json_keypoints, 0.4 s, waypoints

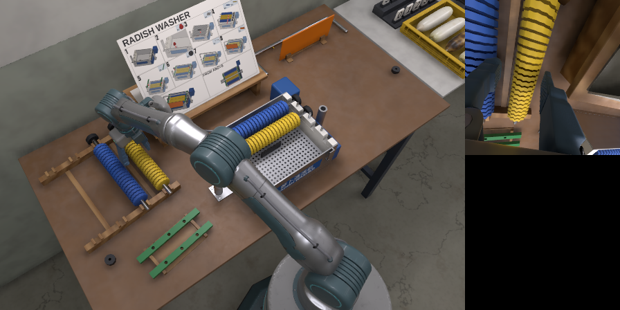R 673 291 72, 4 -17 -98, 24 -95 18, 68. Base. Camera -78 342 1172, 46 -23 -86, -44 -90 0
{"arm": {"points": [667.9, 311.7, 190.3, 662.7, 333.1, 64.3, 683.6, 248.7, 80.2]}, "base": [0.0, 0.0, 0.000]}

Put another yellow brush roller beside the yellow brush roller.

{"arm": {"points": [668.0, 311.2, 163.5, 662.9, 332.6, 37.5, 683.8, 248.2, 53.3]}, "base": [0.0, -0.2, 0.000]}
